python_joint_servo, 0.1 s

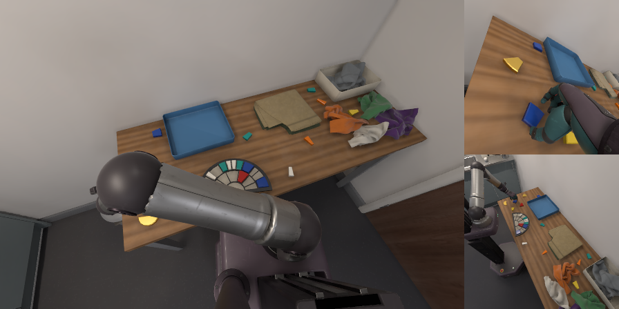R joints -78 60 -2 82 133 -51 -52, 296 486 41, 0 0 -100, 96 -29 0, 36, tips 15 11 124, 15 82 125, 6 44 74, -10 40 66, -21 40 59. Torso joints 755. Base. Camera 7 152 804, 49 -4 -87, -7 -100 0
arm.servo_j([-1.359, 1.045, -0.043, 1.438, 2.322, -0.893, -0.903])
arm.gripper.move(0.036)
arm.move_thumb(0.015, 0.011, 0.124)
arm.move_index(0.015, 0.082, 0.125)
arm.move_middle(0.006, 0.044, 0.074)
arm.move_ring(-0.010, 0.040, 0.066)
arm.move_little(-0.021, 0.040, 0.059)
torso.move(0.755)
base.move(0.000, 0.000, 0.000)

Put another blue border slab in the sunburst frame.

arm.servo_j([-1.360, 1.075, -0.045, 1.426, 2.313, -0.879, -0.887])
arm.move_middle(0.006, 0.043, 0.073)
arm.move_ring(-0.010, 0.041, 0.065)
